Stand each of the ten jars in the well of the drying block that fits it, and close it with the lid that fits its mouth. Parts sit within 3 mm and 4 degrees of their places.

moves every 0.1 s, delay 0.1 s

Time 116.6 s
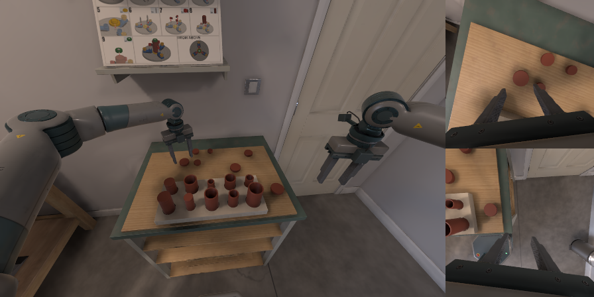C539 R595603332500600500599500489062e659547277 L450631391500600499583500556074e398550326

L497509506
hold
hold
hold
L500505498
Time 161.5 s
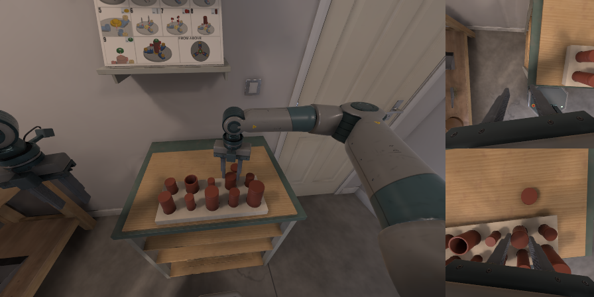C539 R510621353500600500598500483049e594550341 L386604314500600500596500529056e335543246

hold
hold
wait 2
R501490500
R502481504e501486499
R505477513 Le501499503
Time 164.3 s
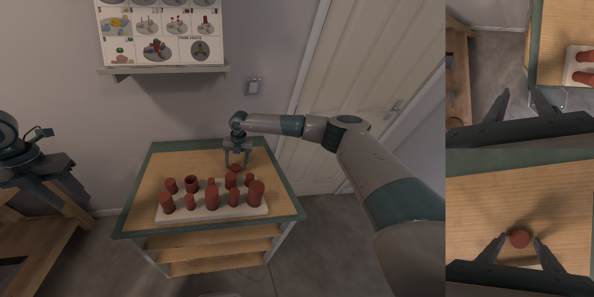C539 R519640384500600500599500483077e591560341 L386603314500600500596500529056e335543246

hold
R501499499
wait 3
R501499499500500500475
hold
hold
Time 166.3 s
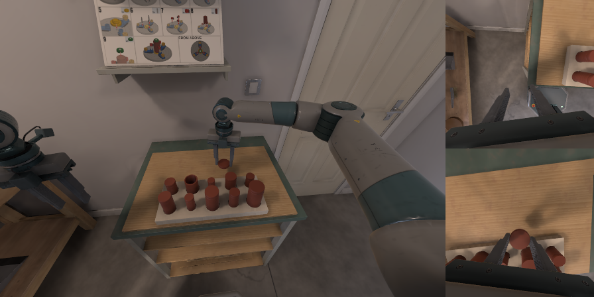C539 R499619370500600500598500483054e578548345 L386604314500600500596500529056e335543246

R448479461
R447481461
R449484462
R457491468
R468498475
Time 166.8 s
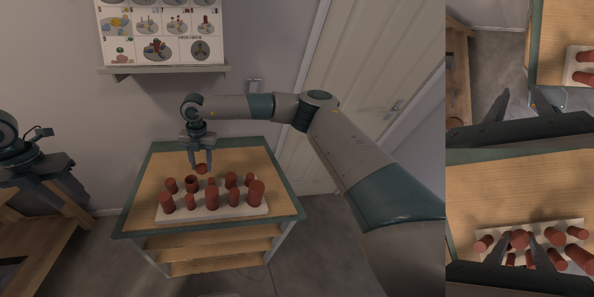C539 R475611354500600500599500483054e558542346 L387603314500600500596500529056e335543246

R482502485
hold
R499500497
hold
hold
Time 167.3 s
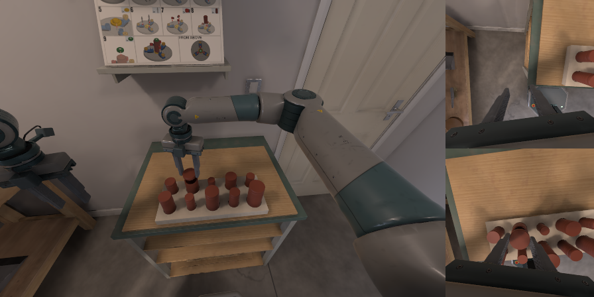C539 R469612349500600500598500483054e554543346 L387603314500600500596500529056e335543246

hold
hold
R501504500
R502509501
R502513501
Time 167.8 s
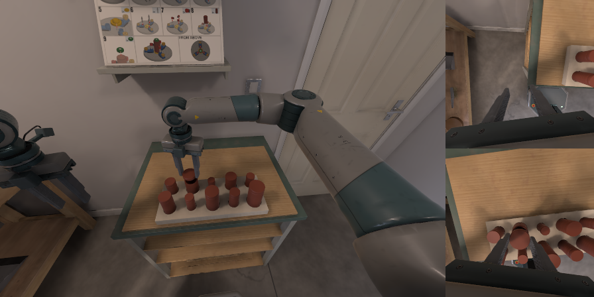C539 R468613349500600500599500483054e554544346 L387603314500600500596500529056e335543246

R502512501
R501511500
R501510499
R501508498
R501505499
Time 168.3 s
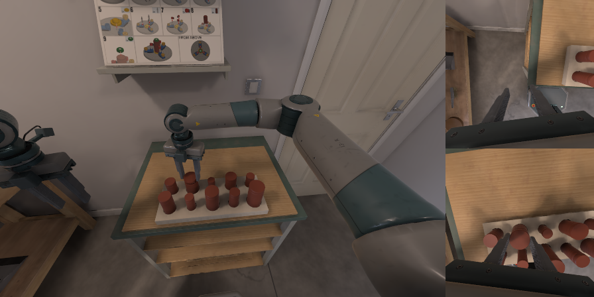C539 R469618349500600500599500483054e554547346 L387603314500600500596500529056e335543246

R501502499
hold
hold
R501500499500500500517
hold
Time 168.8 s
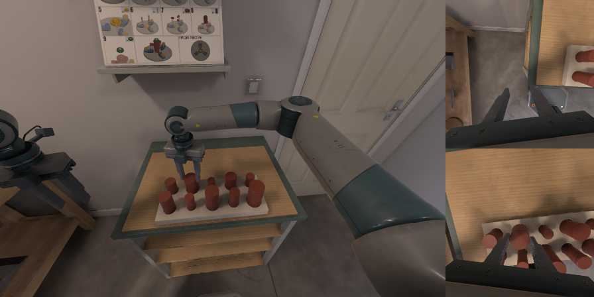C539 R469619349500600500599500483069e554547346 L387603314500600500596500529056e335543246

hold
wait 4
R503487499
R507475498
R519463497
R534460495500499500500
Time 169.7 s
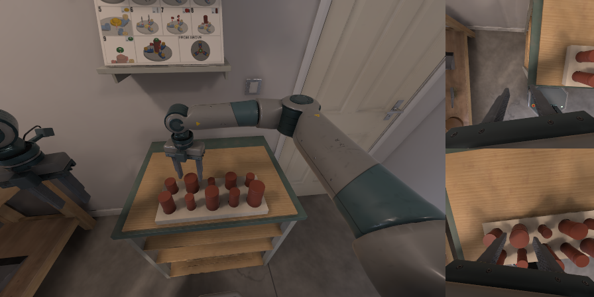C539 R470614349500600500598500483071e556544346 L387603314500600500596500529056e335543246

R548463494
R557471492
R563482492
R565489491499499499500e560495491
R566495491e562496487
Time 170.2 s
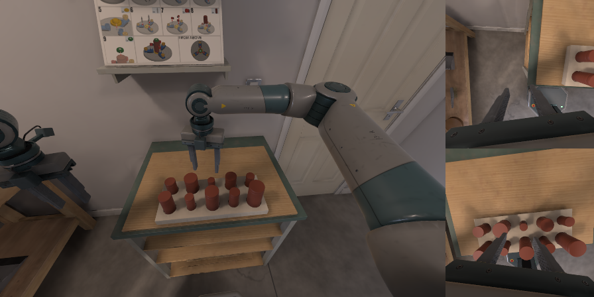C539 R491602347499600501599501484071e580537343 L387603314500600500596500529056e335543246

R566498491500499499500
R566500491
R566500491500499500500
R566501491499499500500
R566502491
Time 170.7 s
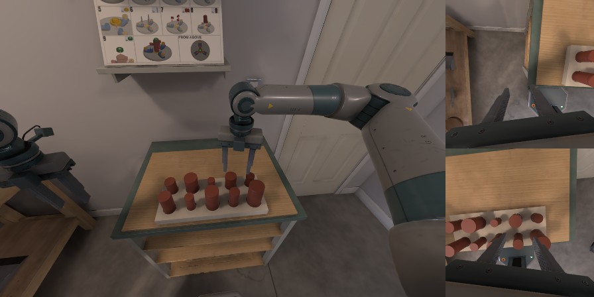C539 R520601343499600501599501485071e608538334 L386603314500600500596500529056e335543246

R566501491499499499500e557506467
R566500491500499499500e555505463
R566500491500499499500e554505459
R566501491500499499500e553506455
R566501492
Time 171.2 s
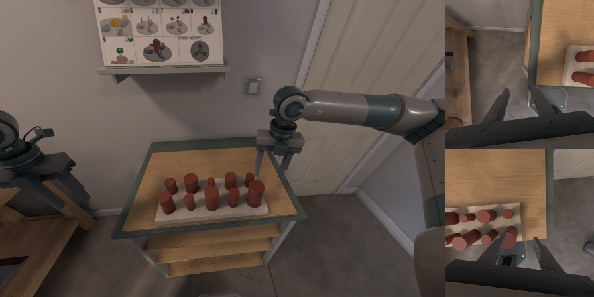C539 R548602339499600500599501487071e633541316 L386604314500600500596500529056e335543246

R565501492500499500500
R565501492500499500500
R565501491
R565501491500499499500
R563501491
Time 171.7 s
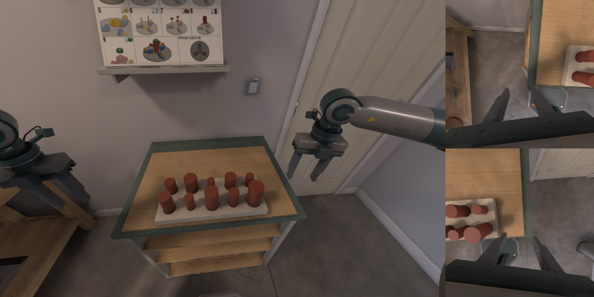C539 R577603336499600500599501488071e652546292 L386603314500600500596500529056e335543246

R554500493
R542500494
R524500496
R511500498
R502499499
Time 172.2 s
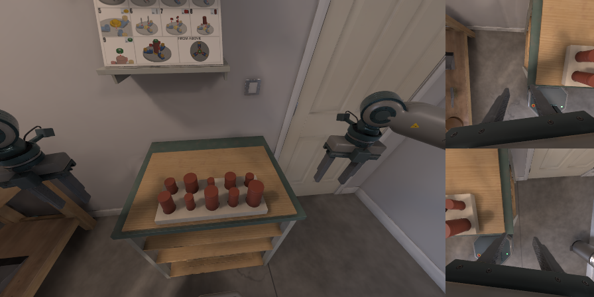C539 R596603333499600500599501489071e659549278 L386603314500600500596500529056e334543247

hold
hold
R500499499
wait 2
R499499500
hold
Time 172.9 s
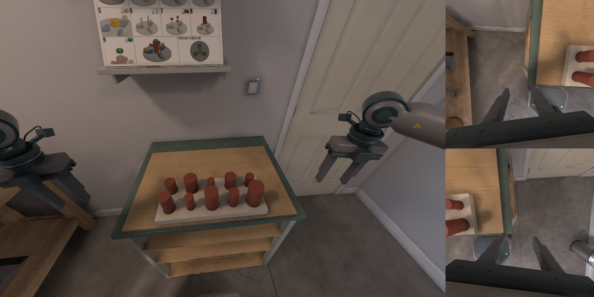C539 R596603333500600500599500489071e659548278 L386603314500600500596500529056e335543247

hold
hold
hold
hold
hold
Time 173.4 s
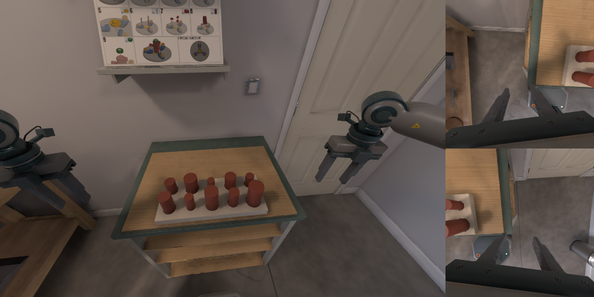C539 R596603333500600500599500489071e659548278 L386603314500600500596500529056e335543247

hold
hold
hold
hold
hold
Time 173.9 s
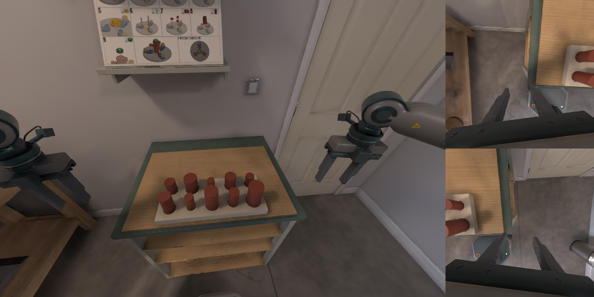C539 R596603333500600500599500489071e659548278 L386603314500600500596500529056e335543247

done
